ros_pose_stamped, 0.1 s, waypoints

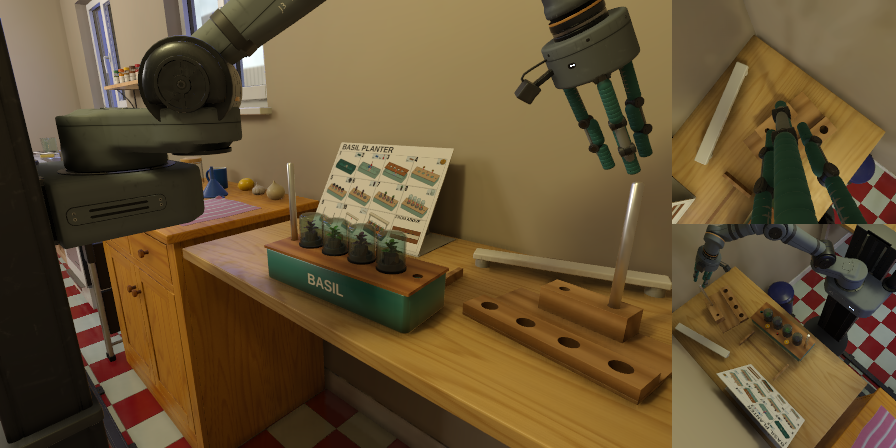R 592 -524 294, 39 -31 -87, -21 -95 25, 38. Base. Camera -111 -639 370, 66 69 -28, 72 -70 -2
pose: {position: {x: 0.5923, y: -0.5235, z: 0.2939}, orientation: {x: 0.963, y: -0.078, z: 0.214, w: 0.146}}
gripper: {position: 0.0378}
base: {forward: 0.0000, left: 0.0000, turn_left: 0.000}

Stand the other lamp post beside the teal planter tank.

pose: {position: {x: 0.5955, y: -0.5264, z: 0.2836}, orientation: {x: 0.963, y: -0.078, z: 0.212, w: 0.144}}
base: {forward: 0.0000, left: 0.0006, turn_left: 0.000}
